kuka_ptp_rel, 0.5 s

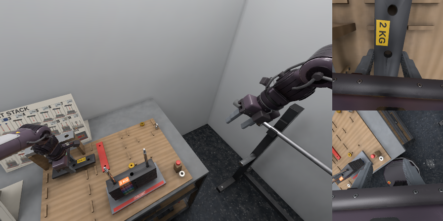R joints 124 77 -114 113 -73 18 -40, 470 -292 355, 21 32 -92, -15 -92 -35, 58. L joints 72 56 -106 64 -55 6 30, 499 446 47, 3 -5 -100, -94 -34 -1, 50. Torso joints 836. Base. Camera 141 -4 761, 71 -5 -70, -7 -100 0

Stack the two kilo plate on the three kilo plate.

R: PTP_REL {A1 -0.12, A2 -0.26, A3 -0.04, A4 -0.20, A5 0.14, A6 0.02, A7 0.05}
L: PTP_REL {A1 10.34, A2 8.88, A3 0.28, A4 18.26, A5 -7.03, A6 -1.65, A7 -21.74}
L: GRIP(39.9)
SET_base({forward 0.0, left 0.1, turn_left 0.05})
